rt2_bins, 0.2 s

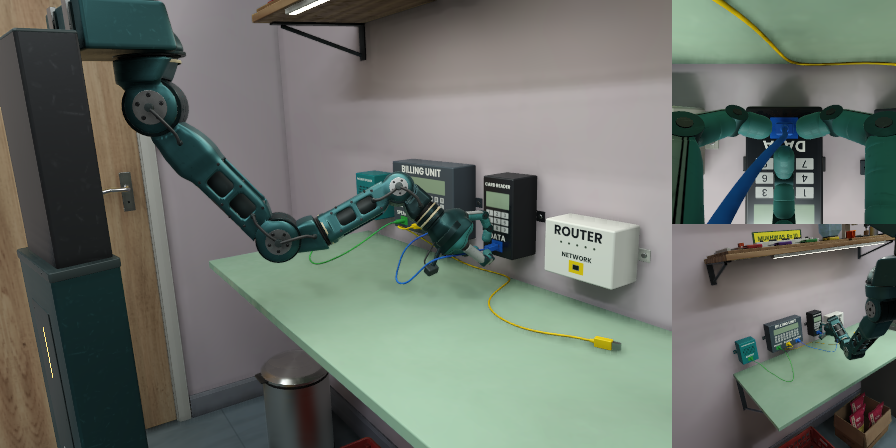R 618 -369 96, 84 -20 -50, 44 79 43, 24, tips 0 -21 136, 18 10 136, -17 10 136. Base. Camera -344 -996 420, 64 74 -22, 75 -66 -6

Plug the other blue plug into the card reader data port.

0 129 128 128 128 126 130 227 128 130 128 127 128 128 129 128 128 128 128 128
